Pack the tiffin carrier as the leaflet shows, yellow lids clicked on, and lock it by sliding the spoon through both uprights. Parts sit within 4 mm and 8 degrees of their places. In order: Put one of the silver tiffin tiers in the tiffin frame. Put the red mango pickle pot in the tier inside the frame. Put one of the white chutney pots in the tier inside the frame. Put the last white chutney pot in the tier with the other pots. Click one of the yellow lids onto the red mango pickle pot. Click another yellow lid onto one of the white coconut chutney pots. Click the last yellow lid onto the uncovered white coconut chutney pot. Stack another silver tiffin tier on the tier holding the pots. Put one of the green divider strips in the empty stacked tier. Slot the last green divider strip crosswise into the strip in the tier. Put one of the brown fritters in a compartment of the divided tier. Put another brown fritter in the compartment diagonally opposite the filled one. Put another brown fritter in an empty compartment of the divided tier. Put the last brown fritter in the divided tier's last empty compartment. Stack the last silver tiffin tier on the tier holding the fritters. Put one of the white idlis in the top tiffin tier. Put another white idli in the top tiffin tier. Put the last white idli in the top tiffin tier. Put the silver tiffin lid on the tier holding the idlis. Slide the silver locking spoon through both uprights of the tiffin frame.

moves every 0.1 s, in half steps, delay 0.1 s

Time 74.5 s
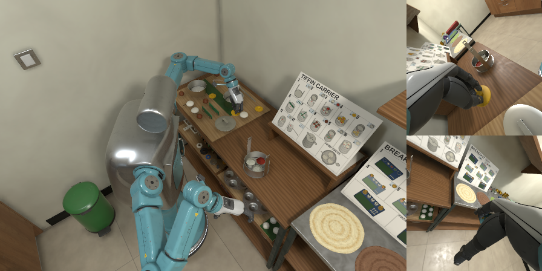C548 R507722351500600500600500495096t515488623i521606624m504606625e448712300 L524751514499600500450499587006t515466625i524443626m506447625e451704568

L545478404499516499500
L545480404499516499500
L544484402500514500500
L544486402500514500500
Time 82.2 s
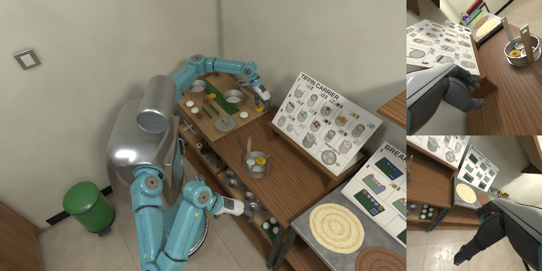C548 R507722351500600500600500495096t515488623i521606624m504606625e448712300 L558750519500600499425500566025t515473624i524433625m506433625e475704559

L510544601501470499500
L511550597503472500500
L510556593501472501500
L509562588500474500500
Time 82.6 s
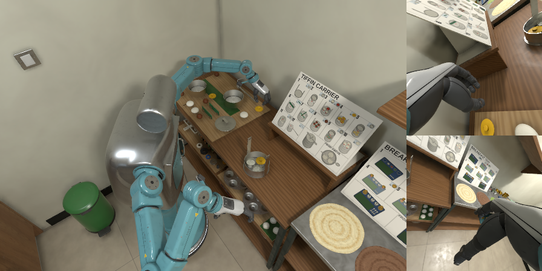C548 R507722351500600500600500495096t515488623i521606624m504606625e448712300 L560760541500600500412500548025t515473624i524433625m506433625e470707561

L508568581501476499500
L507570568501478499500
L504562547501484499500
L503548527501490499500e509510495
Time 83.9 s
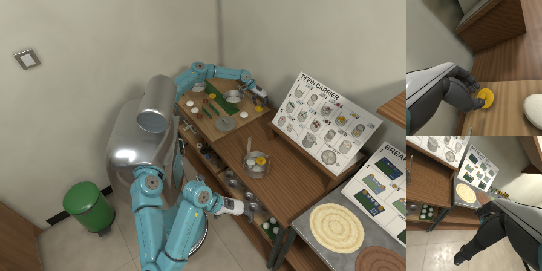C548 R507722351500600500600500495096t515488623i521606624m504606625e448712300 L563785560500600500404500530024t515473624i524434625m506433625e474715558

L500524500
L500514500
hold
hold
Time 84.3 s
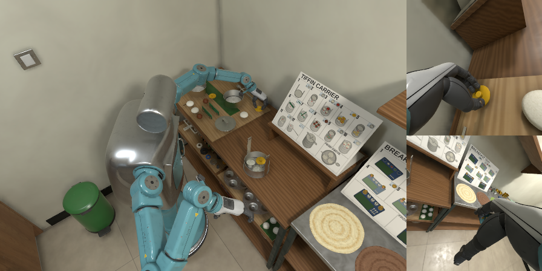C548 R507722351500600500600500495096t515488623i521606624m504606625e448712300 L563790560500600500404500529024t515473624i524434625m506434625e475718557

hold
Lt500497500i500502500m500503500
Lt500495500i500504500m500505500
Li500504500m500505500
Lt500494500i500504500m500505500
Lt500494500i500504500m500505500
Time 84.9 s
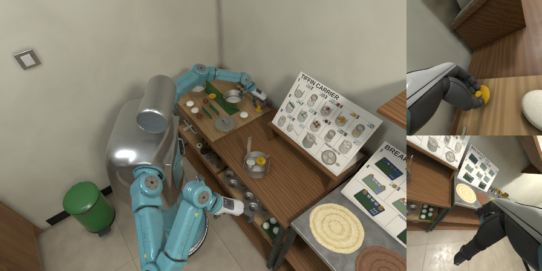C548 R507722351500600500600500495096t515488623i521606624m504606625e448712300 L563789560500600500404500529017t515470625i524438625m506438625e475718557

Lt500493499i500504500m500505500
L500506500t500492499i500505500m500501500
Li500499500
Lt500497499i500501499m500502499
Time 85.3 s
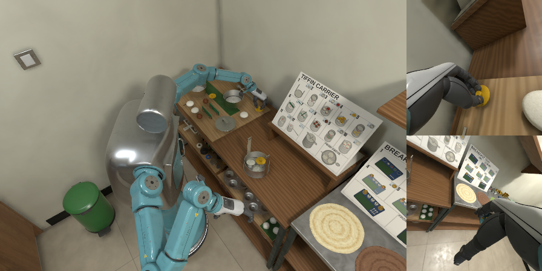C548 R507722351500600500600500495096t515488623i521606624m504606625e448712300 L564789560500600500404500529010t515466625i524441626m507441626e475718557

Lt501494498i499503499m500505498
Lt501490496i499506498m499507497
Lt501490497
L499504499m500505498
L499494499
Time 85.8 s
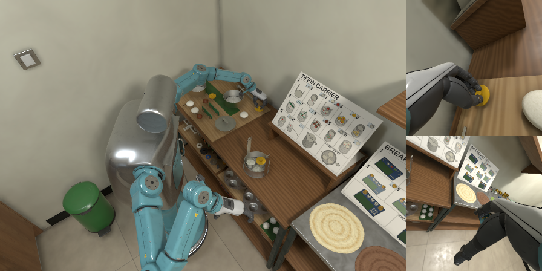C548 R507722351500600500600500495096t515488623i521606624m504606625e448712300 L563790560500600500404500529008t515465624i524442625m506443625e475718557

L499480499
L502452496500498500500
L499430490500494500500
L500412476500488500500
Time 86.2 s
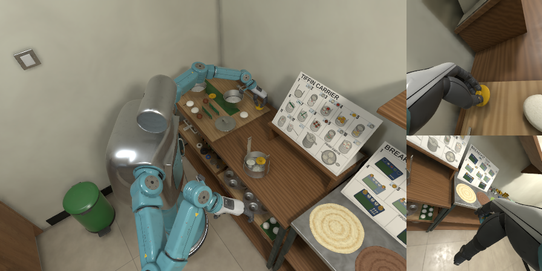C548 R507722351500600500600500495096t515488623i521606624m504606625e448712300 L564783559500600500404500528008t515465624i524442625m507443625e474715558

L501406465500482500500
L501406453500476500500e484458512
L501410443500474500500
L501414432500472500500
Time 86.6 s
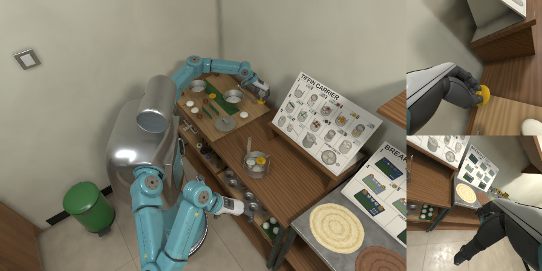C548 R507722351500600500600500495096t515488623i521606624m504606625e448712300 L564763551500600500401500515008t515465624i524442625m507443625e469707562

L502422426500470500500
L503428419499468501500
L504436414499468501500
L501444408500468500500
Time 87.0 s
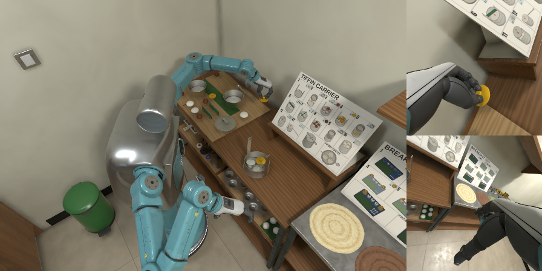C548 R507722351500600500600500495096t515488623i521606624m504606625e449712300 L564747535500600500400500492008t515465624i524442625m507443625e471702561

L500452404500468500500e549470467
L502462400500468500500
L503472395500468500500
L504484393499468501500
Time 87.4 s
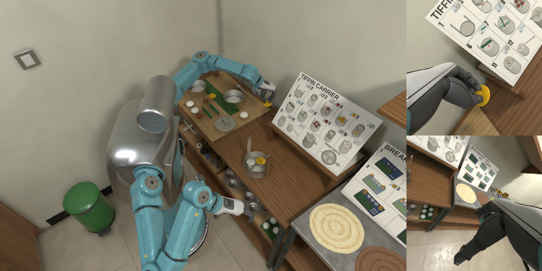C548 R507722351500600500600500495096t515488623i521606624m504606625e449712300 L564737514500600501405500469008t515465624i524442625m507443625e481696554

L502494394499470501500
L501504392500472500500e564484422
L502514394500474500500e560484414
L502524400500476500500
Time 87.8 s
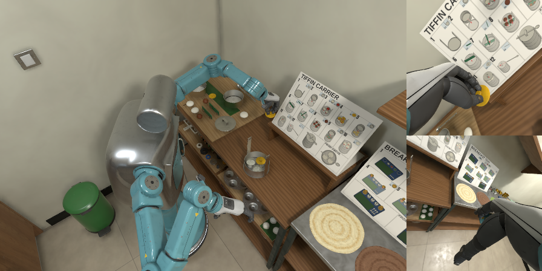C548 R507722351500600500600500495096t515488623i521606624m504606625e449712300 L564736491500600500414500449008t515465624i524442625m507443625e496693539

L501532408500480500500
L501530429500486500500
L500524452500490500500
L500514476
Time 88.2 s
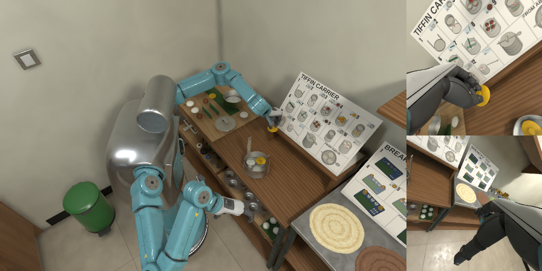C548 R507722351500600500600500495096t515488623i521606624m504606625e448712300 L565742473500600500421500438008t515465624i524442625m507443625e506693522

hold
L500500500
hold
B499500500
B492495500
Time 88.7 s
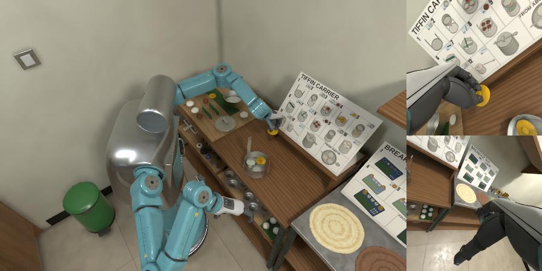C548 R507722351500600500600500495096t515488623i521606624m504606625e448712300 L565743471500600500422500437008t515465624i524442625m507443625e507694519

B480486500
B468478500
B460472500
B458471500
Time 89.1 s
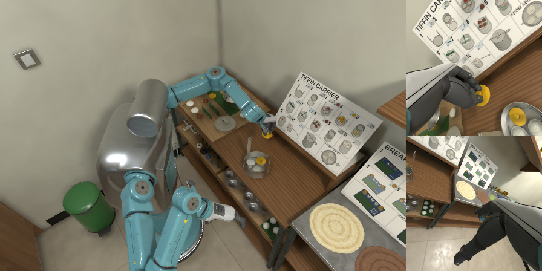C548 R496722345500600500600500495096t515488623i521606624m504606625e440712295 L554743465500600500422500437008t515465624i524442625m507443625e499694514

B462474500
B471480499
B484489499
hold
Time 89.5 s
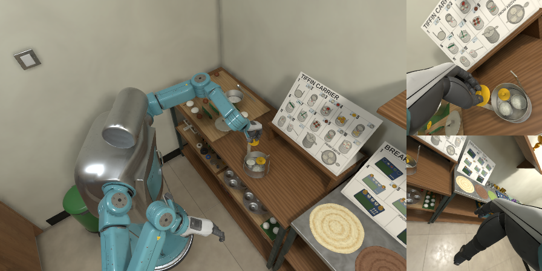C548 R480722335500600500600500495096t515488623i521606624m504606625e423712285 L538743455500600500422500437008t515465624i524442625m507443625e482694503

hold
hold
hold
hold
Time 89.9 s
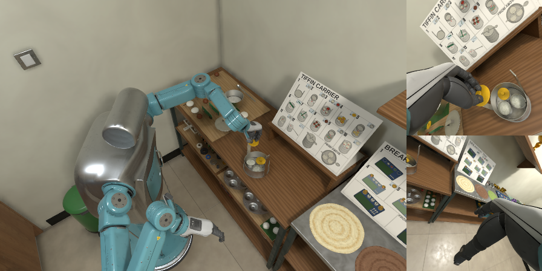C548 R481722335500600500600500495096t515488623i521606624m504606625e422712284 L539744455500600500422500437008t515465624i524442625m507443625e481694502

hold
hold
hold
L497524500t500491497
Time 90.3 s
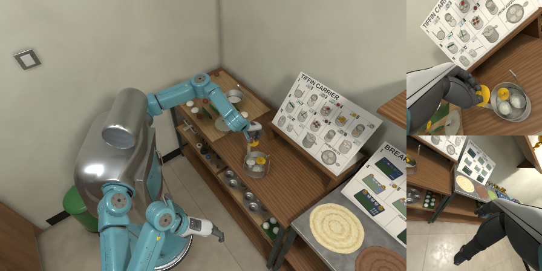C548 R480722335500600500600500495096t515488623i521606624m504606625e422712284 L538743455500600500422500437008t515465624i524442625m507443625e481694502

L494552502
L496574504
L497582503
L497584500e501538499
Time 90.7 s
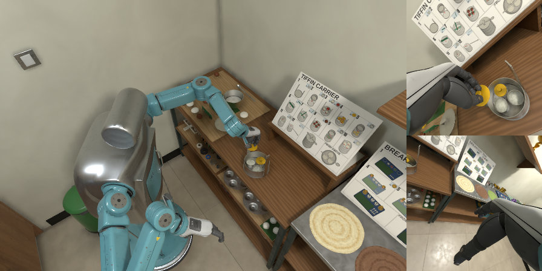C548 R480722335500600500600500495096t515488623i521606624m504606625e422712284 L538755456500600500422500437008t515465624i524442625m507443625e481699503

L500584500e502536496
L500584500e502540493
L500582500e500542492
L500568500e499534493
